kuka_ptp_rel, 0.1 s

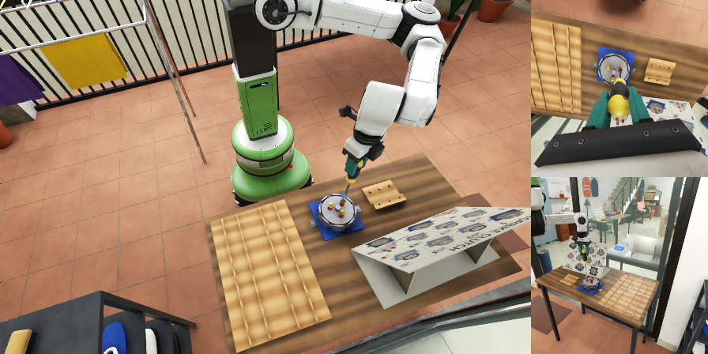R joints -72 80 93 112 -80 -91 -62, 712 98 275, -1 -1 -100, -37 93 -1, 33. Torso joints 590. Base. Camera 1072 -222 884, -55 10 -83, 28 96 -7

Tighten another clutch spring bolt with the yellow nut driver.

PTP_REL {A1 -0.04, A2 0.98, A3 0.90, A4 0.19, A5 -0.52, A6 1.47, A7 12.04}
GRIP(0.5)
